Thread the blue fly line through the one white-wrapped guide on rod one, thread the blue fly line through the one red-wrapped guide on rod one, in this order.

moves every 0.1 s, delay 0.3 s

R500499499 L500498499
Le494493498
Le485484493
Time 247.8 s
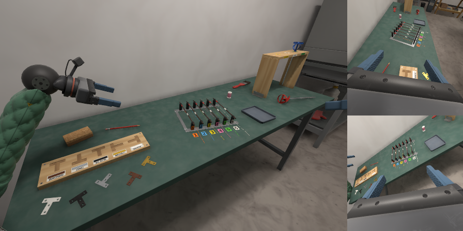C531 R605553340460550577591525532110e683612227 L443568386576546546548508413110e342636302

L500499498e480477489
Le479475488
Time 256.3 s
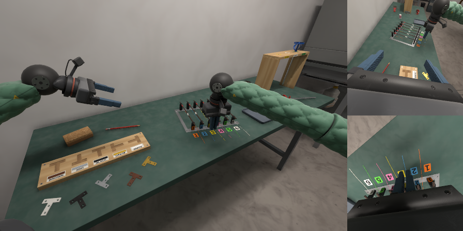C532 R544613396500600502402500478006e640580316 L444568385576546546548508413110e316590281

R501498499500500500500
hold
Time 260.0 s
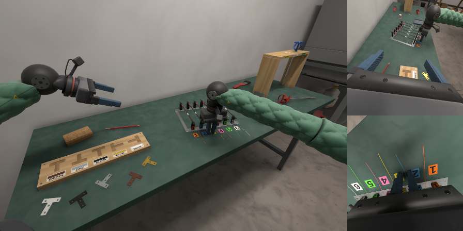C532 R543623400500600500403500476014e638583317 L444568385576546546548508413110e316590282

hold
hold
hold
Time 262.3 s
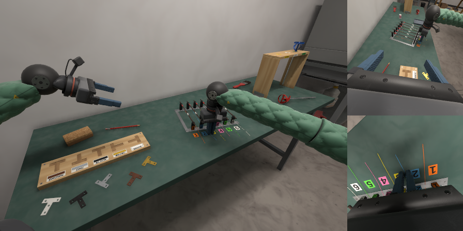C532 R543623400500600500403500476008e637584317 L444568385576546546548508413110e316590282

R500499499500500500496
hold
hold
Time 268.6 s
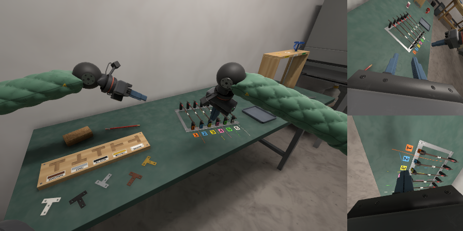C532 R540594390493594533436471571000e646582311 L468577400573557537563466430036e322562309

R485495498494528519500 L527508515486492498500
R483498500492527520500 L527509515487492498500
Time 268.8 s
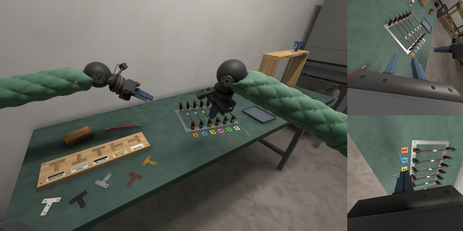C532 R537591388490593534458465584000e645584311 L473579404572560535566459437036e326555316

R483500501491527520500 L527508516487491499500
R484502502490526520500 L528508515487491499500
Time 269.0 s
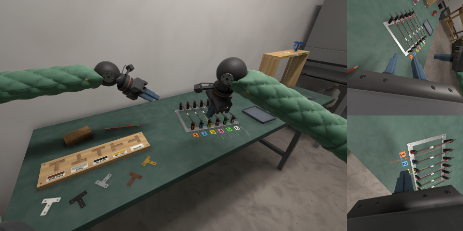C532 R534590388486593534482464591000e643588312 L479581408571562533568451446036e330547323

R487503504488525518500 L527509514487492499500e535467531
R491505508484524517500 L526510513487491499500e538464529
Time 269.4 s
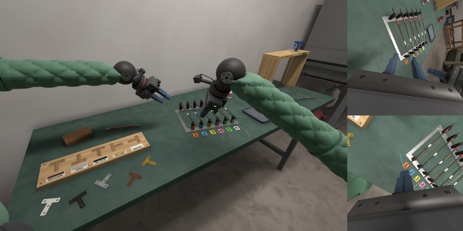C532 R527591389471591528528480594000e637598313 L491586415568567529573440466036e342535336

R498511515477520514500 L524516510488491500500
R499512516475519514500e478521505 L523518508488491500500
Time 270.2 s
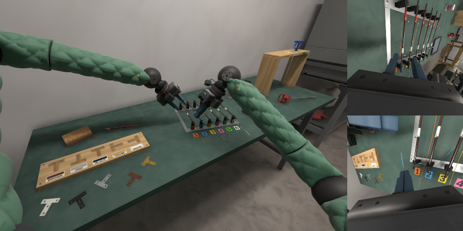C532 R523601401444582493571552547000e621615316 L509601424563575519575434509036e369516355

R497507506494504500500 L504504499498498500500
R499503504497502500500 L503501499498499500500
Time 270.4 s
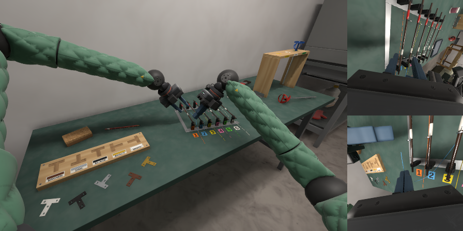C532 R522604405439578487573561530000e617617317 L512603424563576518574435516036e374513357

R500501501 L502499499499499500500
R501500500
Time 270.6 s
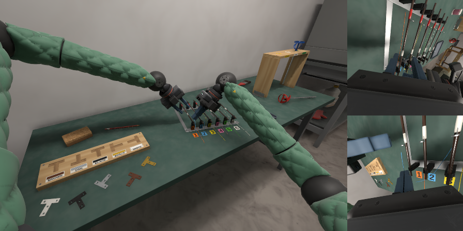C532 R521607406439577483574564523000e615618318 L513605425562576518574435519036e376513358

L501498498
L501499498
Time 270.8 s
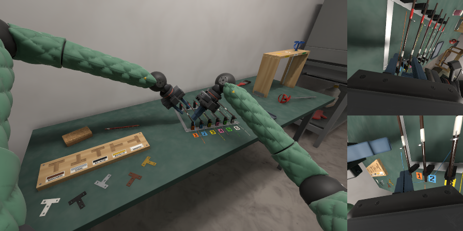C532 R521608407438577483574564520000e614618318 L514606425562576517574435520036e377513359

R500498499
hold
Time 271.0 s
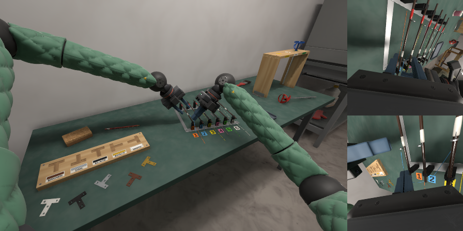C532 R521608408438577483574564521000e614618318 L514606425562576517574435521036e377513359

hold
hold
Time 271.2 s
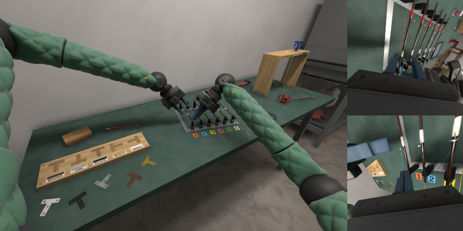C532 R521608408438577483574564521000e614618318 L514606425562576517574435520036e377513359

hold
L501497498
R501498498 L501496497
hold
L501498498
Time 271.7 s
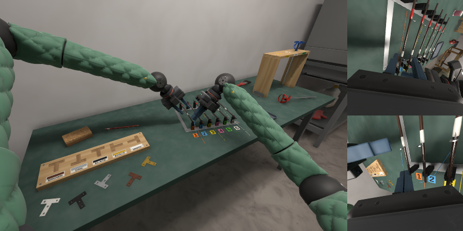C532 R521608408438577483574564521000e614618318 L514606425562576517574435520036e377513359

hold
hold
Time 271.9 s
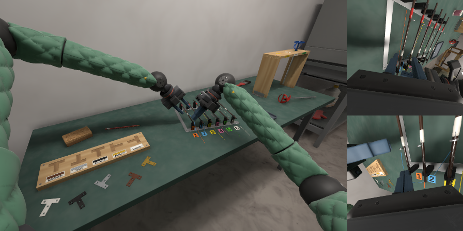C532 R521608407438577483574564521000e614618318 L514605424562576517574435520036e377512359

R500499500 L500498498500500501473
R500499501
R500500502
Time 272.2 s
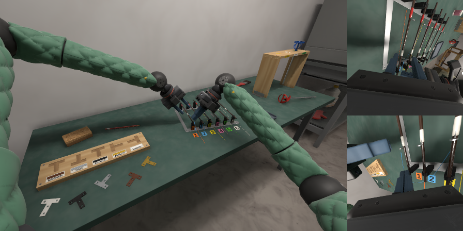C532 R521608407438577483574564521000e614618318 L514605424562576517574435520036e377512359

R499500503
R499499504
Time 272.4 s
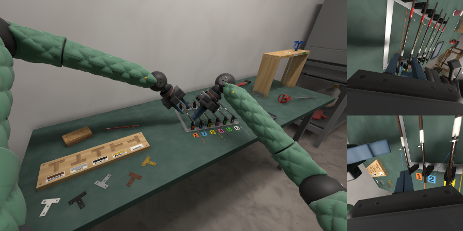C532 R521608408438577483574564521000e614618318 L514605424562577517574436520023e377512359

R499499504
R498499507
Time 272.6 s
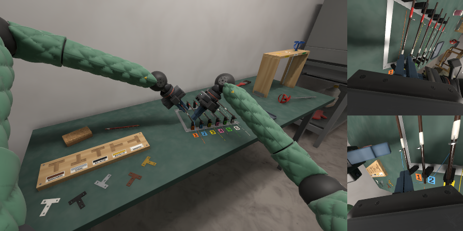C532 R521608409438577483574564521000e614617319 L514605424562577517574436520007e378512359

R498499510 L501499499
R497499512 L502500499499500499500
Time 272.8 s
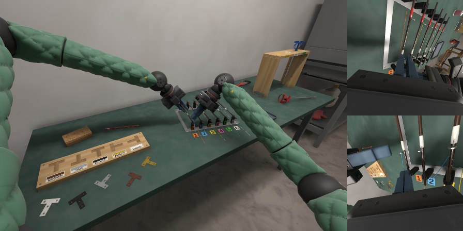C532 R521608410438577483574564521000e613617319 L514605424562577517574436521007e378512359

R497499513 L503502500497501499500
R497499512 L504505501495501499500
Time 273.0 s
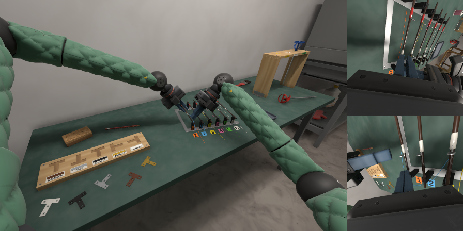C532 R520609412438577483574564520000e612616320 L514605424562577517574436520007e378512359

R497499510 L505506501495501498500e507517511
R498499507 L506506500e511510510
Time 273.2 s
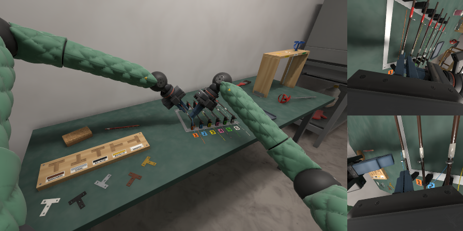C532 R519609415438577483574564521000e610615322 L514606425562577516574436521007e378512359

L506504499499500500500e513505509
R501498500 L505502499e510505508
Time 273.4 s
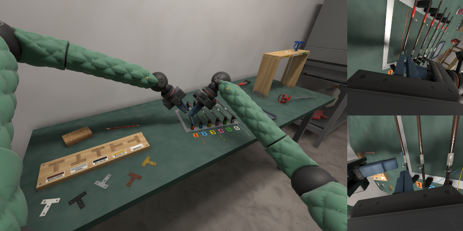C532 R519609418438577483574564521000e609613323 L515608425563577512573436523007e378515360

Le507507507
L500499499
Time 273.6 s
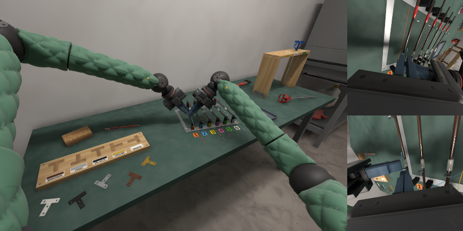C532 R518609419438577482574564521000e607612324 L516609425564576511573436524007e379516361

hold
hold
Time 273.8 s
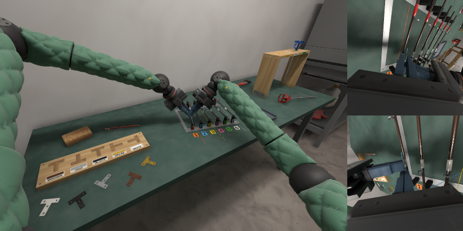C532 R518609419438577483574564521000e607612324 L517609425564576511573436524007e381515362

hold
L501498498500500500497
hold
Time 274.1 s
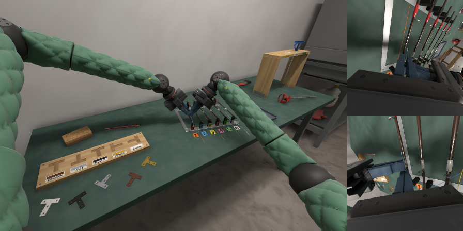C532 R518609419438577483574564521000e607612324 L517610425564576511573436524007e381515362

hold
hold
hold
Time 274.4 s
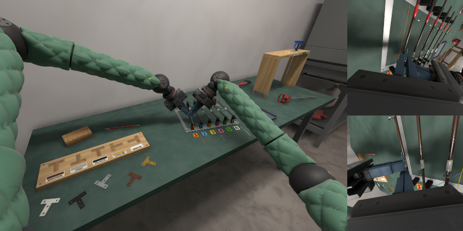C532 R518609419438577483574564521000e607612324 L517610425564576511573436524007e381515362

hold
R500498498500500500520
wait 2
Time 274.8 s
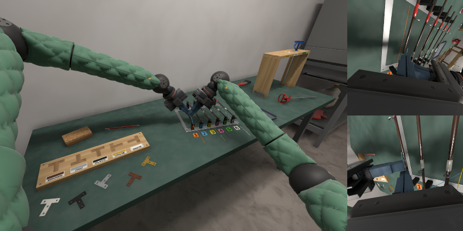C532 R518609419438577483574564521000e607612324 L517610425564576511573436524001e381515362

hold
hold
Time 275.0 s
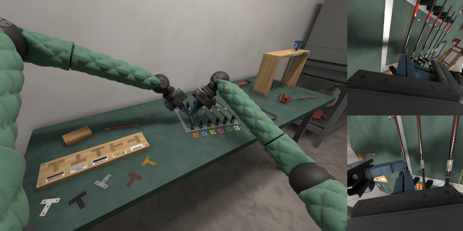C532 R518609419438577483574564521015e607612324 L517610425564576511573436524001e381515362

hold
R502496500500500501516 L500498500
R504494501 L500498501501500500500
R507490504 L499498504502500501500
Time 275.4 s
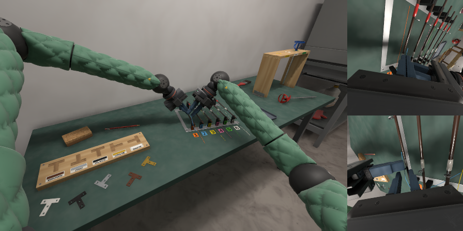C532 R518609419438577483574564521020e607612324 L517610425564576511573436524001e381515362

R508486510 L498498508503499501500
R505485523 L497498512503499501500
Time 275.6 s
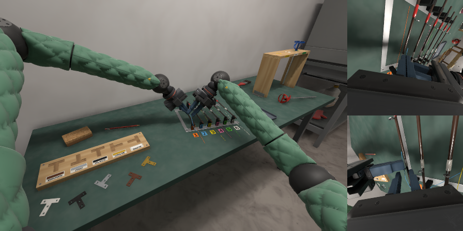C532 R519608419438576483574565520033e607612324 L517610426564576511573436524001e381516362

R500488535 L496498515503499501500
R493492543 L495498516503500501500
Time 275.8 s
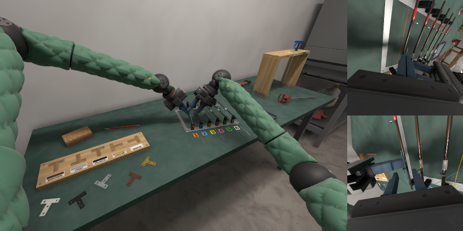C532 R520606421438576482573565520036e607611325 L517610427563577512573436523001e381515362

R488497545 L496498514503500501500
R486502539 L497498510
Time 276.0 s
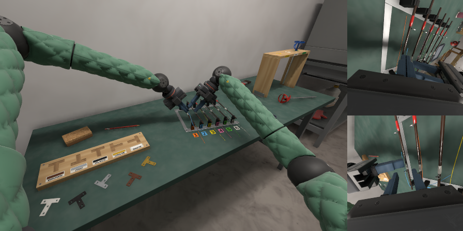C532 R521604427438576482573565520036e605607327 L515609430563577514573436522001e381515362

R487504531 L498497508
R490504519 L499497505
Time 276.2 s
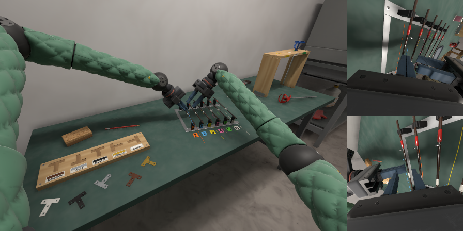C532 R519603437437576482573565520036e599599332 L514610434562577516574436521001e382515362

R493502510
R497501503 L501498499
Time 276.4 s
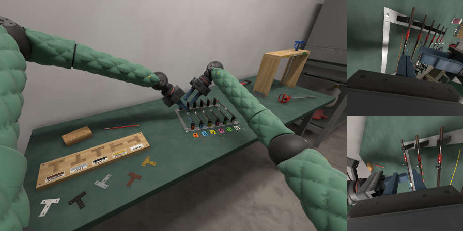C532 R516604445438576482573565520036e590592336 L514610436562577516574436521001e382515363

R498499500 L501498499
hold
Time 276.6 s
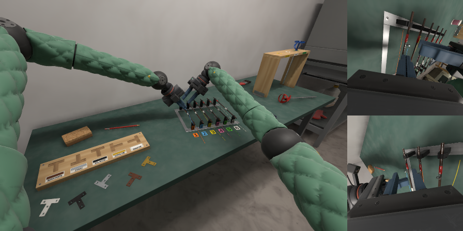C532 R514605449438576482573565520036e584588338 L514609437562577516574436521001e383516363

hold
hold
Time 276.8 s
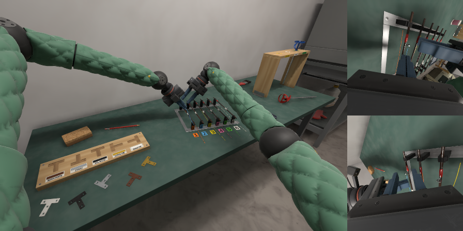C532 R513605450438576482573565520036e582587339 L514609438562577517574436521001e383516363

hold
R501498498500501500472 L500498499
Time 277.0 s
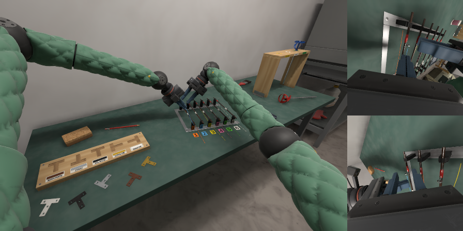C532 R513605450438576482573565521036e582587339 L514609438562577517574436521001e383516363

L500498500
L499498502
L499498503
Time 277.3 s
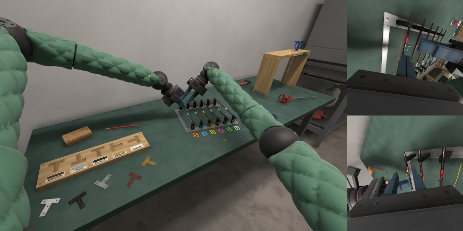C532 R513605450438576483574565520036e582587339 L514609438562577517574436521001e383516363

R498500498499500500500 L499498504
R497502498498501499500 L499497505
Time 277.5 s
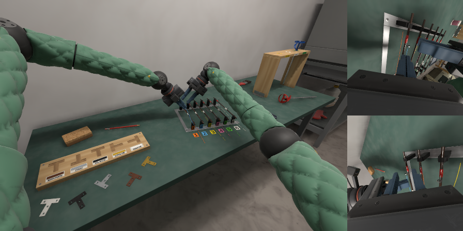C532 R513605450438576483574565520024e582587339 L513609438562577517574436521001e382516363

R495504498497502499500 L498498507
R495505498496502499500 L498499508e507509507
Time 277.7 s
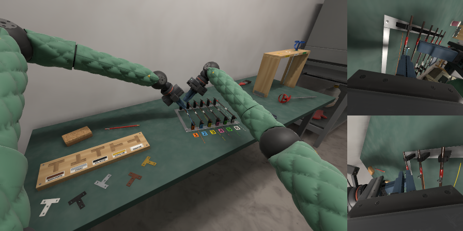C532 R513605450438576483574565520006e582587339 L513609439562577517574436521001e382517363

R494506497497502499500 L499499506e509504506
R495504497 Le509502506
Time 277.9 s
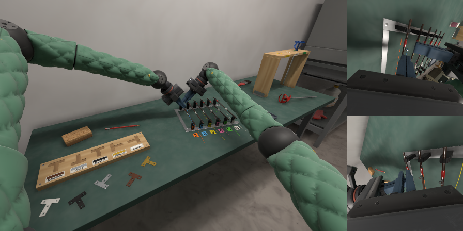C532 R512606450438576482574564518006e581587339 L513609441562577517574436521001e382517363

R497502497 L501497499501500500500
R498499497500500500500
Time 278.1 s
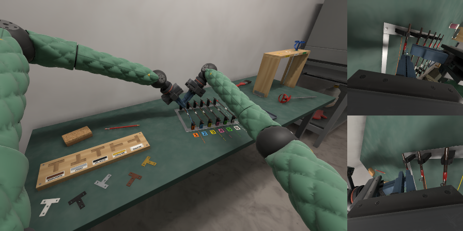C532 R511608450438576480575564515006e580587339 L512609443562577517574436521001e383517364

hold
R500499498
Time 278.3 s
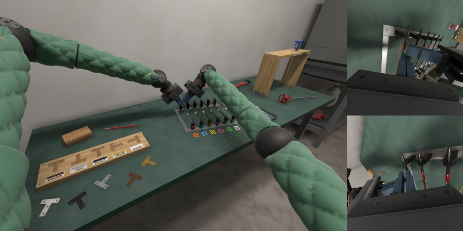C532 R510609450439576481575564514006e579588339 L512609443562577517574436521001e384516364

hold
R501498498
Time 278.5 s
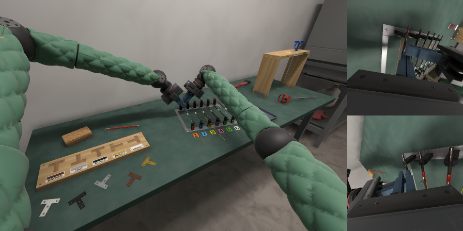C532 R509610449439577480576564514006e579588339 L512609443562577517574436520001e384516364

hold
hold
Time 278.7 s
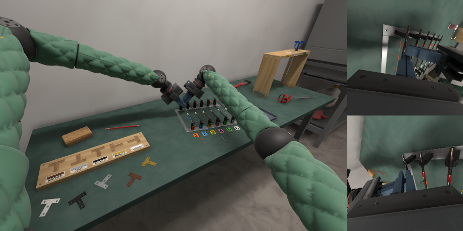C532 R510610449439577480576564514006e579588339 L512609443562577517574436520001e384516364

R500498498500500500497
hold
hold
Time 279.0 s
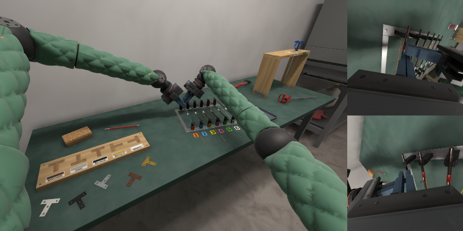C532 R510610449439577480576564514006e579588339 L512609443562577517574436520001e384516364

hold
hold
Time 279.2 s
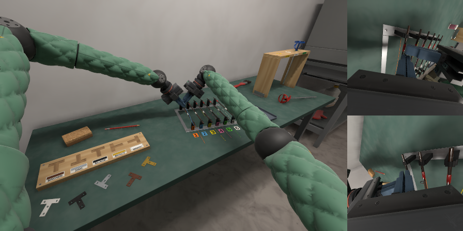C532 R510610449439577480576564514000e579588339 L512609443562577517574436520001e384516364

hold
L500498499500500500519
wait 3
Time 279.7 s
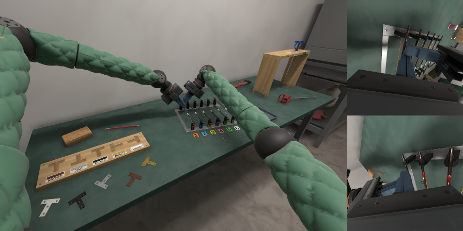C532 R510610449439577480576564514000e579588339 L512609443562577517574436520001e384516364

hold
hold
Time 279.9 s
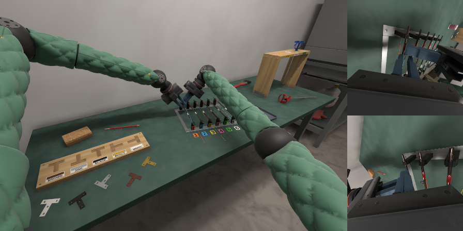C532 R510610449439577480576564514000e579588339 L512609443562577517574436520020e384516364

hold
R500497499 L499496498500500500516
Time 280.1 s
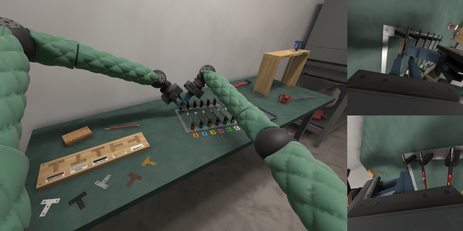C532 R509610449439576480576564514000e579588339 L512609443562577517574436520020e384516364

R500497500501500500500 L497494497
R499495503503501501500 L493489495
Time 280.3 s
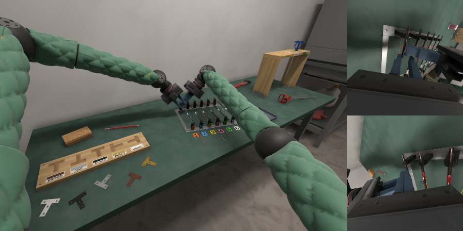C532 R510610449439576480576564514000e579588339 L512609443562577517574436520020e384516364

R498494507505503501500 L489483493
R497493512507504502500 L484476492
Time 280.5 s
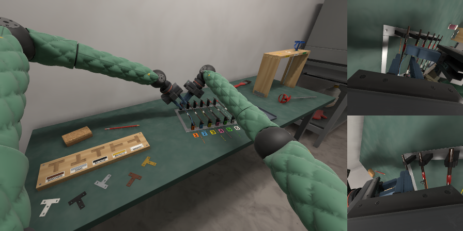C532 R509610450439577480576564514000e578587339 L512609443562577517574436521035e384516364

R496494515509504502500 L479471490
R495495517510505502500e485497503 L475465489
